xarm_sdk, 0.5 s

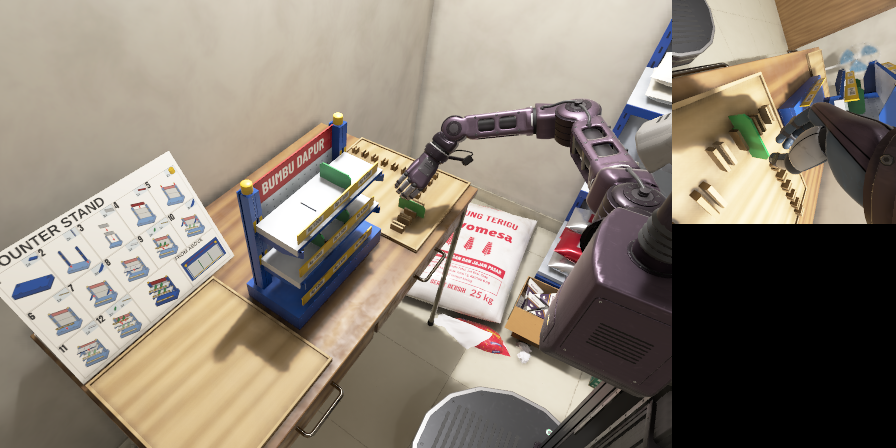R 513 -307 83, 45 -4 -89, -5 100 -7, 14, tips 13 26 105, 17 53 105, 4 52 105, -10 53 102, -24 55 92. Base. Camera 216 550 873, 36 -60 -72, -85 -52 0
arm.set_servo_cartesian([512.9, -307.3, 82.8, -175.5, 26.6, -174.8])
arm.set_gripper_position(149)
arm.move_thumb(13.1, 25.7, 104.6)
arm.move_index(17.2, 52.5, 105.0)
arm.move_middle(3.7, 52.4, 105.2)
arm.move_ring(-10.4, 53.3, 102.4)
arm.move_little(-23.6, 55.0, 92.2)
base.move(0.0, 0.0, 0.0)

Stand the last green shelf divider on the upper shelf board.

arm.set_servo_cartesian([512.5, -307.8, 63.9, -175.3, 26.5, -174.5])
arm.set_gripper_position(148)
arm.move_thumb(13.0, 25.8, 104.6)
arm.move_index(17.2, 53.3, 104.8)
arm.move_middle(3.7, 51.7, 105.0)
arm.move_ring(-10.4, 53.1, 102.5)
arm.move_little(-23.5, 55.1, 92.2)
